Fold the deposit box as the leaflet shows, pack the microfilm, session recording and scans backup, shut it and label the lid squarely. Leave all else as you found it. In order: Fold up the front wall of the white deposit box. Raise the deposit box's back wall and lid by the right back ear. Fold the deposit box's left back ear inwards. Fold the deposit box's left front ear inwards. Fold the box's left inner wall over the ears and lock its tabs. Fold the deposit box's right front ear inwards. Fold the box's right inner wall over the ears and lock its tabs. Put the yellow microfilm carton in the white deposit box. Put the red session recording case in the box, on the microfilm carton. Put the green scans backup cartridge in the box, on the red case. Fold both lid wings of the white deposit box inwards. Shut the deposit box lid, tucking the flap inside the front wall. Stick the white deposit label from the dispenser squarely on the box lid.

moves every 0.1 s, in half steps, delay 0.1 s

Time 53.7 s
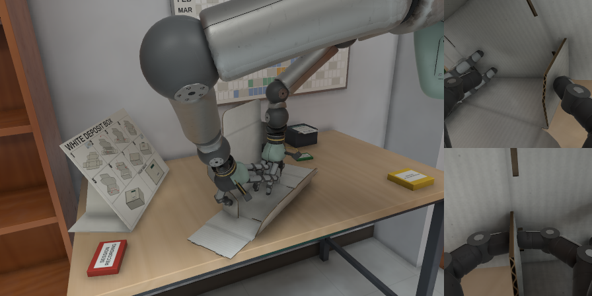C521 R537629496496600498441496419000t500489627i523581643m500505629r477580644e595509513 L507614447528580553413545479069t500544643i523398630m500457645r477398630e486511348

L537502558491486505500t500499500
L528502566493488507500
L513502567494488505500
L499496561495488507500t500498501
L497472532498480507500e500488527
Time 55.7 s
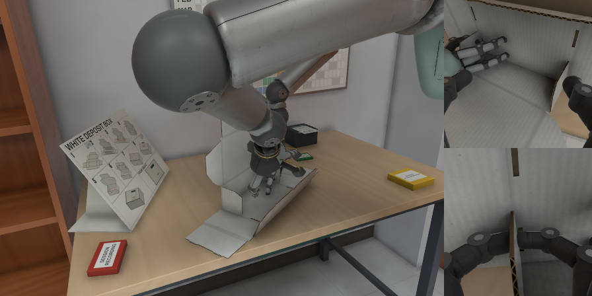C521 R537629496495600498440496420000t500489627i523581643m500505629r477580644e595509513 L525598437508578562436552443089t500554645i523398630m500447647r477398630e489511329

L540504417505506487500e532486416
L537502422505504490500e535486422
L526500452503502494500
L509500486
hold
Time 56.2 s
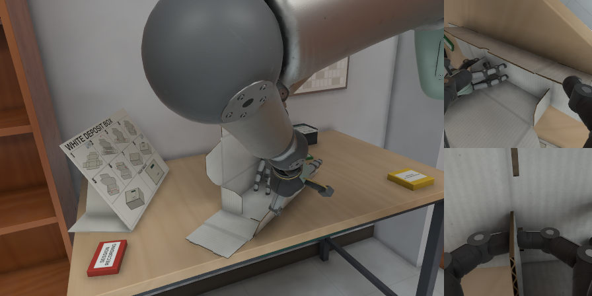C521 R537629496495600498440496420000t500489627i523581643m500505629r477580644e595509513 L535598417517574564439559448089t500555645i523398630m500447647r477398630e496508308

hold
hold
hold
L491542511
L481582523500502497500
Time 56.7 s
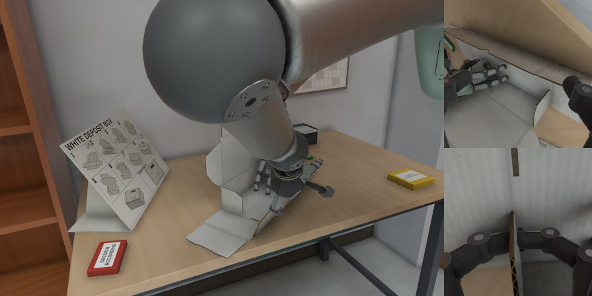C521 R537629496495600498440496420000t500489627i523581643m500505629r477580644e595509513 L535598417518574564439560448089t500555645i523398630m500447647r477398630e496508308

L476588530
L475568531499502499500
L470538533495506494500e482510552
L460512531489514485500
L455490533485518481500
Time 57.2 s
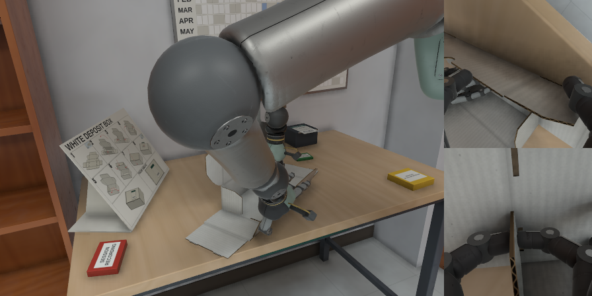C521 R537629496495600498440496420000t500489627i523581643m500505629r477580644e595509513 L529616424522575563439561449089t500555645i523398630m500447647r477398630e493516321

L456480535483518478500
L460478545483516478500
L468480551484514482500
L483482559488508487500
L499482564492500491500
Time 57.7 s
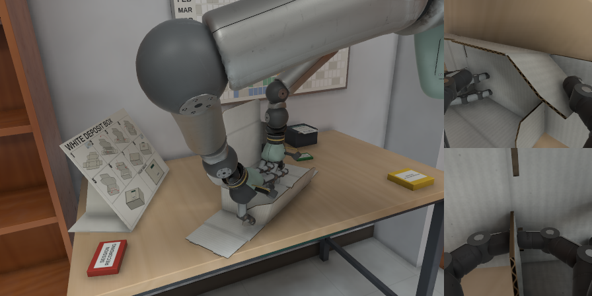C521 R537629496495600498440496420000t500489627i523581643m500505629r477580644e595509513 L518613434545576547444565449090t500555645i523398630m500447647r477398630e487512339

L516488562495498494500
L529492555496498496500t500499500e499504555
L542498546494498497500t500498500
L548504538494498497500
L556512525496496496500
